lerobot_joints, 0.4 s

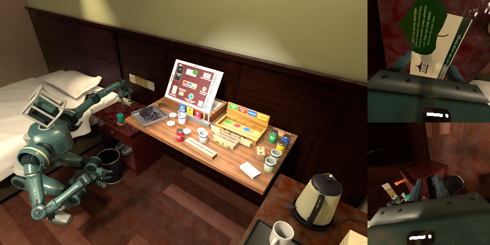R joints 23 42 -29 119 -106 59 65, 446 -87 -2, 34 76 -55, -21 -51 -83, 30. L joints 102 82 -84 36 -105 100 -78, 298 770 90, 1 3 -100, -50 -87 -3, 81. Torso joints 17. Base. Camera 1086 -1159 1239, -9 81 -57, 99 11 0
{"right_j1.pos": 23.1, "right_j2.pos": 42.0, "right_j3.pos": -29.0, "right_j4.pos": 118.8, "right_j5.pos": -106.3, "right_j6.pos": 59.2, "right_j7.pos": 64.6, "right_grip.pos": 27, "left_j1.pos": 102.2, "left_j2.pos": 81.9, "left_j3.pos": -84.2, "left_j4.pos": 35.9, "left_j5.pos": -104.7, "left_j6.pos": 100.1, "left_j7.pos": -77.5, "left_grip.pos": 74, "t1.pos": 16.9, "forward.pos": 0.0, "left.pos": 0.0, "turn_left.pos": 0.0}

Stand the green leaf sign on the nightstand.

{"right_j1.pos": 23.1, "right_j2.pos": 42.0, "right_j3.pos": -29.1, "right_j4.pos": 118.8, "right_j5.pos": -106.4, "right_j6.pos": 59.2, "right_j7.pos": 64.7, "right_grip.pos": 27, "left_j1.pos": 102.2, "left_j2.pos": 82.1, "left_j3.pos": -84.1, "left_j4.pos": 36.0, "left_j5.pos": -104.6, "left_j6.pos": 100.0, "left_j7.pos": -77.5, "left_grip.pos": 71, "t1.pos": 17.0, "forward.pos": 4.0, "left.pos": 2.5, "turn_left.pos": -0.9}
